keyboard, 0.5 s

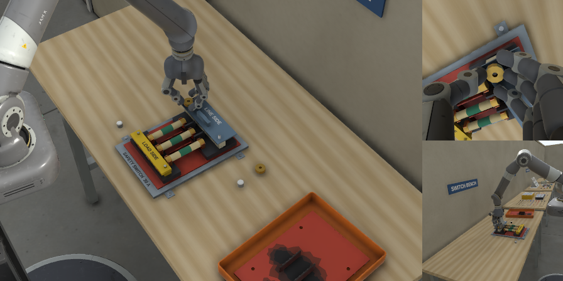R -122 1341 1335, 0 100 0, 100 0 3, 23, tips 0 -20 175, 30 14 176, 0 26 179, -30 13 176. Base. Camera 2293, -3 75 66, 100 4 0

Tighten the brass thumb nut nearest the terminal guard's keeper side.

> d1 w1 e63 x15
